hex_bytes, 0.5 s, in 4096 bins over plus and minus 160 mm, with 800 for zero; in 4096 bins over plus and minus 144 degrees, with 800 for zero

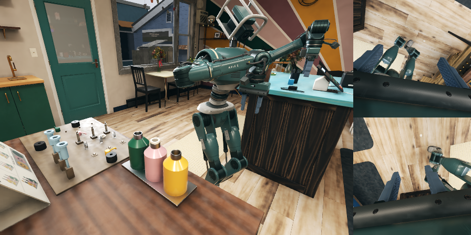R 326 247 710, 0 100 1, -79 -1 62, 50. L 663 113 899, 0 100 0, -52 0 -85, 110. Base. Camera 1307, 1 38 92, 100 -2 0

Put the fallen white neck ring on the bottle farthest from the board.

8008008008008008008BD800800800800800800000A6EB7185E
